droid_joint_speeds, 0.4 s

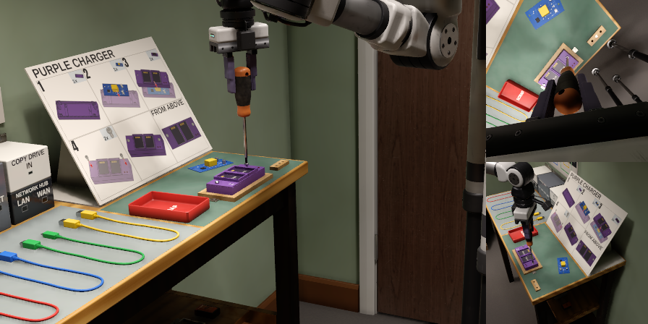R joints -56 109 77 127 67 88 -17, 594 -72 196, 0 0 -100, -82 -57 1, 33. Torso joints 614. Camera 292 1515 518, 18 -94 -29, -98 -18 -5

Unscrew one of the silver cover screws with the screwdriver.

[-0.04, -0.01, -0.01, 0.01, 0.01, 0.00, -2.21, 0.78, 0.001]
